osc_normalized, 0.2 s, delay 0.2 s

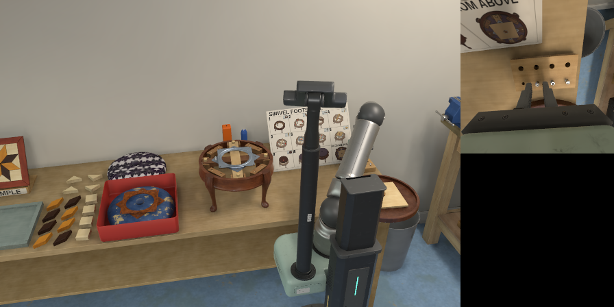R 525 -309 56, 0 1 -100, -2 -100 -1, 21. Base. Camera -1092 526 1224, 84 -11 -53, -16 -99 -5

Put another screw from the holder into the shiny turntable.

[0.000, 0.000, -0.032, 0.000, 0.000, 0.000, 0.62, 0.000, 0.000, 0.000]
